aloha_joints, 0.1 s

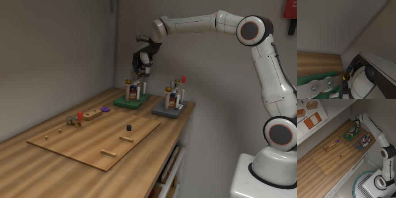R joints 17 23 76 -29 54 10, 743 -226 973, -1 -1 -100, 83 -55 0, 18, tips 24 39 155, 24 94 157, 9 62 105, -14 56 93, -31 57 82. Torso joints 362. Base. Camera 168 930 1276, 39 -87 -31, -90 -43 9
[0.289, 0.403, 1.329, -0.512, 0.944, 0.166, 0.13, 0.024, 0.039, 0.155, 0.024, 0.094, 0.157, 0.009, 0.062, 0.105, -0.014, 0.056, 0.093, -0.031, 0.057, 0.082, 0.362, 0.000, 0.000, 0.000]

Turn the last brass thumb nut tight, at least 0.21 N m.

[0.346, 0.399, 1.334, -0.245, 0.886, -0.224, 0.13, 0.024, 0.038, 0.155, 0.024, 0.094, 0.157, 0.009, 0.062, 0.105, -0.014, 0.057, 0.093, -0.030, 0.057, 0.083, 0.363, 0.000, 0.000, 0.000]
